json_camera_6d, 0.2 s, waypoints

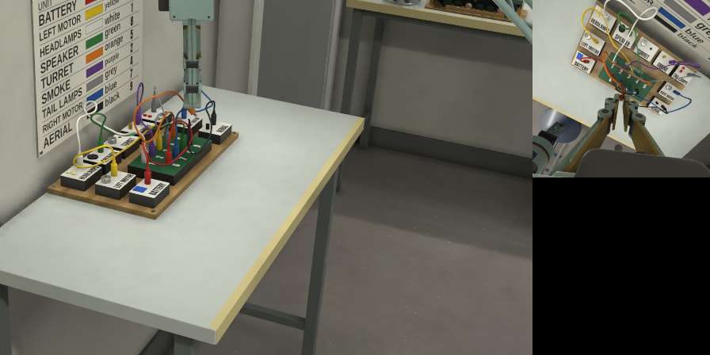R -143 -160 1720, -3 90 44, -7 -44 90, 10. Camera 1577, 8 -89 -44
{"arm": {"position": [-0.143, -0.160, 1.720], "rotation": [-0.997, 0.002, -0.072, -0.065, -0.441, 0.895], "gripper": 0.010}}

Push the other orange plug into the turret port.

{"arm": {"position": [-0.208, -0.178, 1.752], "rotation": [-0.855, -0.407, -0.321, -0.120, -0.446, 0.887], "gripper": 0.000}}
